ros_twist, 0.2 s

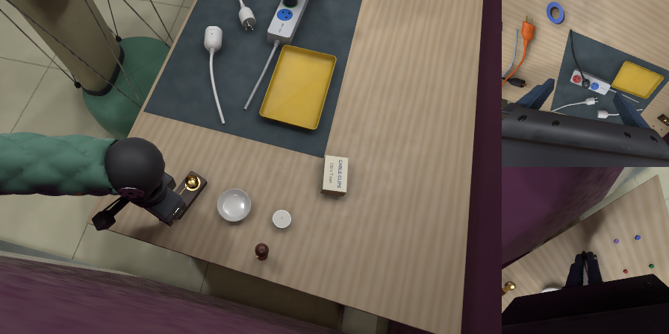R 552 -745 44, -5 -10 -99, -92 40 0, 9. L 813 -108 279, 0 0 -100, 0 -100 0, 110. Camera 774 -863 691, -9 36 -93, 98 18 -3

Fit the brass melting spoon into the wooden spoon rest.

right_twist: {linear: {x: -0.004, y: 0.001, z: -0.023}, angular: {x: 0.04, y: -0.02, z: 0.00}}
right_gripper: {position: 0.007}
left_twist: {linear: {x: 0.000, y: 0.000, z: 0.000}, angular: {x: 0.00, y: 0.00, z: 0.00}}
left_gripper: {position: 0.110}
